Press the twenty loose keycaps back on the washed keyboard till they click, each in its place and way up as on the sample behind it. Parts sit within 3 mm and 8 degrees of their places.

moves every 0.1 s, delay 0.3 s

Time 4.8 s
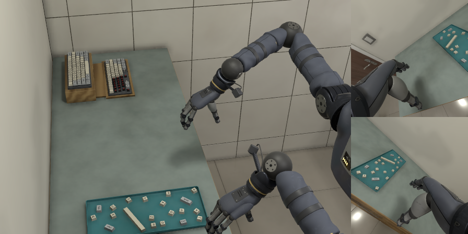C537 R521766587500600500404500472096t515488623i521606624m504606625r487607622l472604602e602713651 L536757468500600500596500528096t515512623i521394624m504394625r487393622l472396602e601735410

hold
B500500498
B500500492
B500500484
B500500476
R501500502 B500500468
L500500502 B500500461
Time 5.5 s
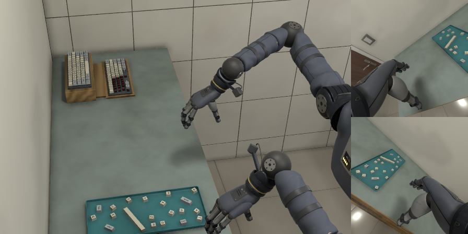C537 R523766590500600500403500475096t515488623i521606624m504606625r487607622l472604602e605713652 L534758471500600500597500525096t515512623i521394624m504394625r487393622l472396602e598735411

B500500454
B500500448
B500500442
B500500437
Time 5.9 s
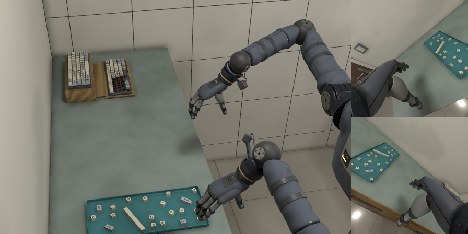C537 R531766606500600500401500486096t515488623i521606624m504606625r487607622l472604602e620713658 L529758486500600500599500514096t515512623i521394624m504394625r487393622l472396602e585735419

R501500501 L500499501 B500500433
B500500428
B500500424
B500500422
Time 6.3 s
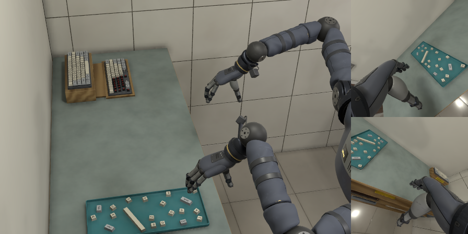C537 R552766633500600500400500508096t515488623i521606624m504606625r487607622l472604602e646714663 L523758516500600500600500492096t515512623i521394624m504394625r487393622l472396602e566735436

B500500420
B500500418
B500500417
L501500500 B500500418
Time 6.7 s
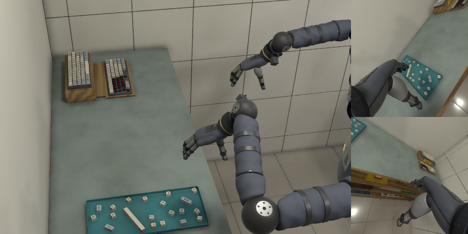C537 R581766656500600500405500532096t515488623i521606624m504606625r487607622l472604602e679714663 L525757550500600500595500468096t515512623i521394624m504394625r487393622l472396602e548735461

B500500419
B500500420
B500500423
B500500426
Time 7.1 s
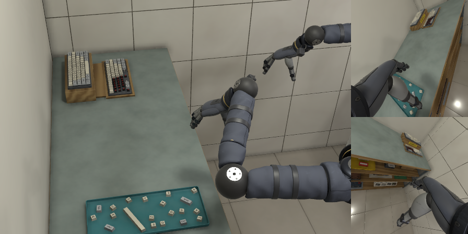C537 R616766672500600500416500554096t515488623i521606624m504606625r487607622l472604602e713714654 L535758583500600500584500446096t515512623i521394624m504394625r487393622l472396602e535735492

B500500430
B500500435
B500500440
L499500499 B500500446
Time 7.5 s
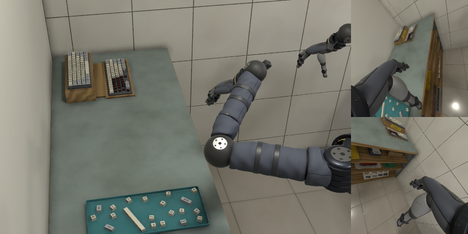C537 R646766678500600500428500570096t515488623i521606624m504606625r487607622l472604602e741714639 L549758607500600500572500430096t515512623i521394624m504394625r487393622l472396602e530735521

B500500452
B500500459
R499499500 B500500465
L499500499 B500500473
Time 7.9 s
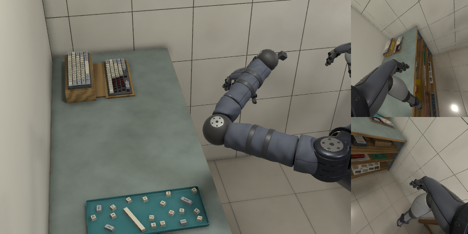C537 R672766679500600500441500581096t515488623i521606624m504606625r487607622l472604602e759714624 L564758625500600500559500419096t515512623i521394624m504394625r487393622l472396602e532735543

R499500500 B500500480
B500500488
R498500500 L499500499
B505500500
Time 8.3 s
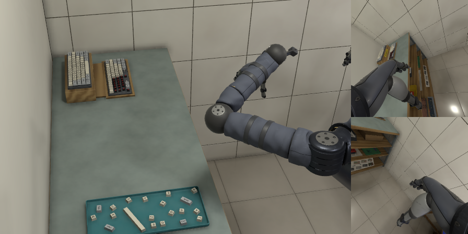C537 R685766677500600500449500586096t515488623i521606624m504606625r487607622l472604602e767713615 L573758633500600500551500414096t515512623i521394624m504394625r487393622l472396602e533735555

B514500501
B524500501
R498502503 B532500500
B540500500
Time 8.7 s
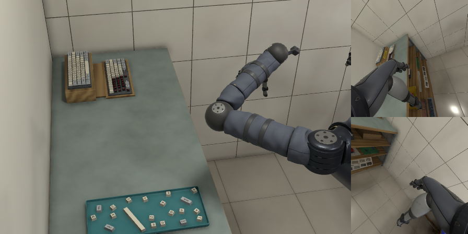C537 R685765678500600500449499586096t515488623i521606624m504606625r487607622l472604602e766713617 L573757635500600501551501414096t515512623i521394624m504394625r487393622l472396602e532735558

B547500500
L499500500 B554500500
B559500500
B563500500
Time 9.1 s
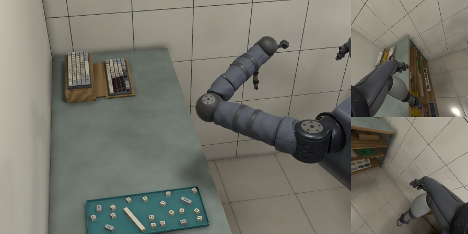C537 R676766694500600500449500586096t515488623i521606624m504606625r487607622l472604602e757713631 L564757650500600500551500414096t515512623i521394624m504394625r487393622l472396602e524735572

B566500500
B568500500
B569500500
B568500500
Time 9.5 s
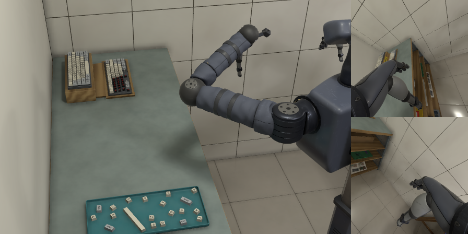C537 R662766717500600500449500586096t515488623i521606624m504606625r487607622l472604602e744713655 L550758674500600500551500414096t515512623i521394624m504394625r487393622l472396602e510735596

B565500499
B562500499
B558500500
B552500500
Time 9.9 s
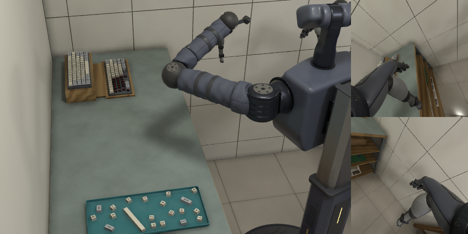C537 R645766746500600500449500586096t515488623i521606624m504606625r487607622l472604602e728713681 L533758703500600500551500414096t515512623i521394624m504394625r487393622l472396602e494735622

B545500500
B538500500
B530500500
B521500500
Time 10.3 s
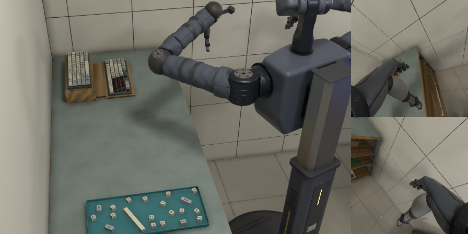C537 R635766764500600500449500586096t515488623i521606624m504606625r487607622l472604602e717713701 L523758720500600500551500414096t515512623i521394624m504394625r487393622l472396602e483735642

B512500500
hold
B500500504
B499500510
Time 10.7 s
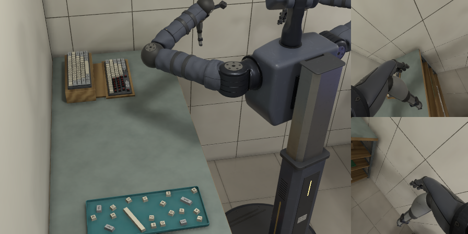C537 R629766773500600500449500586096t515488623i521606624m504606625r487607622l472604602e711713709 L517758729500600500551500414096t515512623i521394624m504394625r487393622l472396602e478735651

B500500517
B500500523
R498500501 B500500528
L499500499 B500500533
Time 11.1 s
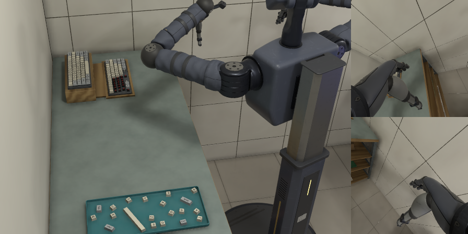C537 R626766772500600500447500585096t515488623i521606624m504606625r487607622l472604602e709713712 L515757726500600500553500415096t515512623i521394624m504394625r487393622l472396602e477735647

B500500538
B500500544
R499500500 L499500500 B500500549
B500500553
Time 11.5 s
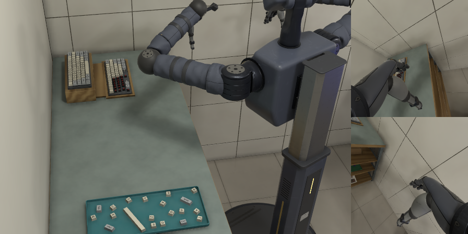C537 R608766774500600500438500578096t515488623i521606624m504606625r487607622l472604602e699713722 L503757715500600500562500422096t515512623i521394624m504394625r487393622l472396602e475735634

L499500499 B500500557
B500500562
B500500566
R499499499 B500500569
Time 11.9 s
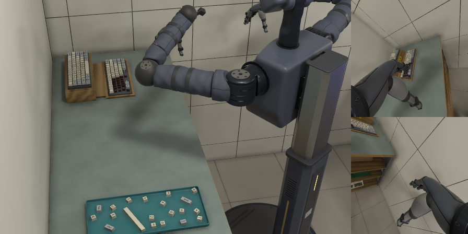C537 R586766773500600500427500568096t515488623i521606624m504606625r487607622l472604602e682712736 L491758699500600500573500432096t515512623i521394624m504394625r487393622l472396602e474735613

B500500572
B500500576
L500500499 B500500578
B500500580
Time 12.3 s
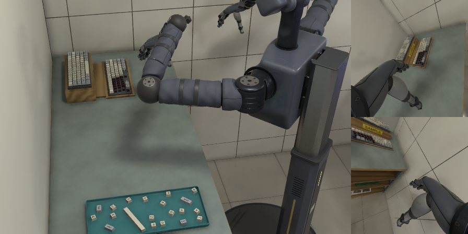C537 R550766764500600500413500549096t515488623i521606624m504606625r487607622l472604602e656712749 L475758669500600500587500451096t515512623i521394624m504394625r487393622l472396602e479735586

B500500582
B500500584
B500500584
R500500499 B500500584
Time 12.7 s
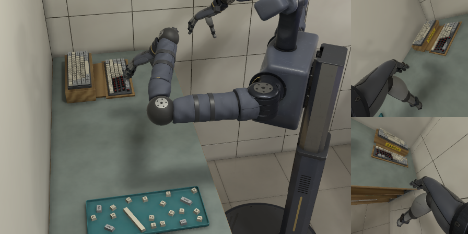C537 R521766748500600500404500529096t515488623i521606624m504606625r487607622l472604602e623712758 L468758640500600500596500471096t515512623i521394624m504394625r487393622l472396602e491735556

B500500585
B500500585
B500500584
B500500583
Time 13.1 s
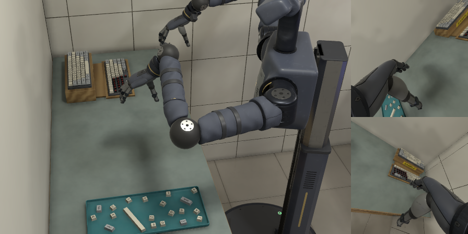C537 R491766722500600500400500503096t515488623i521606624m504606625r487607622l472604602e587712758 L468758604500600500600500496096t515512623i521394624m504394625r487393622l472396602e512735529

B500500581
B500500579
B500500577
B500500574
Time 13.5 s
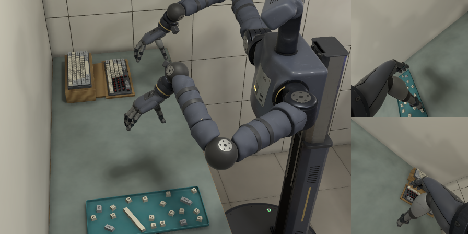C537 R469766690500600500402500478096t515488623i521606624m504606625r487607622l472604602e553712749 L476758570500600500598500522096t515512623i521394624m504394625r487393622l472396602e539735508

B500500571
B500500567
R500500501 B500500564
B500500559
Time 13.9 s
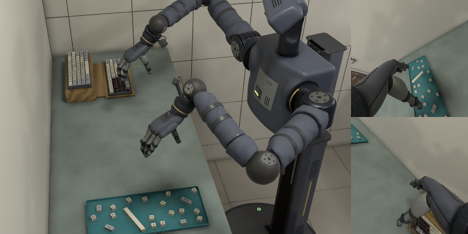C537 R457766657500600500410500456096t515488623i521606624m504606625r487607622l472604602e526712733 L492758542500600500590500544096t515512623i521394624m504394625r487393622l472396602e566735496

B500500555
B500500551
B500500546
B500500540
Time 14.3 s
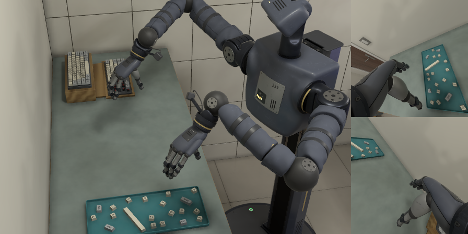C537 R453766629500600500420500441096t515488623i521606624m504606625r487607622l472604602e506712717 L508758522500600500580500559096t515512623i521394624m504394625r487393622l472396602e590735491

R500499501 B500500535
L499499501 B500500530
R500500501 B500500525
B500500519
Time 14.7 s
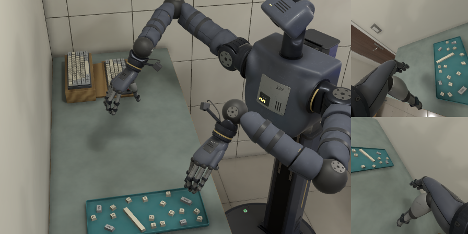C537 R453766609500600500428500431096t515488623i521606624m504606625r487607622l472604602e495712703 L522758511500600500572500569096t515512623i521394624m504394625r487393622l472396602e607735490

R500500501 B500500513
L499500501 B500500507
hold
hold
